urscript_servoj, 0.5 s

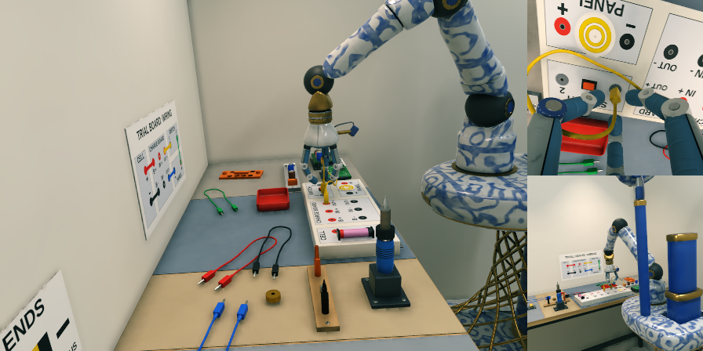R joints -37 31 -38 104 24 53 -84, 506 57 884, 0 0 -100, 30 95 0, 29, tips 0 -22 147, 19 11 147, -19 11 147. Torso joints 469. Base. Camera 617 1077 1234, 4 -95 -31, -100 -2 -8
servoj([-0.6393, 0.5397, -0.6663, 1.8188, 0.4130, 0.9300, -1.4740])
rq_move(204)
set_thumb([0.000, -0.022, 0.147])
set_index([0.019, 0.011, 0.147])
set_middle([-0.019, 0.011, 0.147])
set_torso([0.469])
set_base([0.000, 0.000, 0.0000])

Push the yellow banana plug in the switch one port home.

servoj([-0.6411, 0.5399, -0.6665, 1.8207, 0.4130, 0.9270, -1.4723])
rq_move(230)
set_thumb([0.000, -0.013, 0.147])
set_index([0.013, 0.007, 0.147])
set_middle([-0.012, 0.008, 0.147])
set_base([0.000, 0.000, -0.0001])
